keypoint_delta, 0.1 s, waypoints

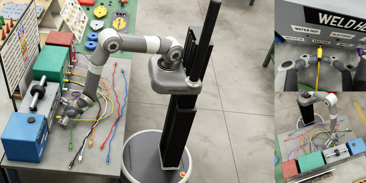R -341 1452 1301, -63 77 13, 4 -14 99, 8, tips 0 -19 158, 30 126 156, 0 12 161, -30 125 156. Base. Camera 1490, 6 67 74, 100 -9 0

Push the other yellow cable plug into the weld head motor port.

R491500500501498509501501494t500515491i500500500m500477485r500501499 B500500500
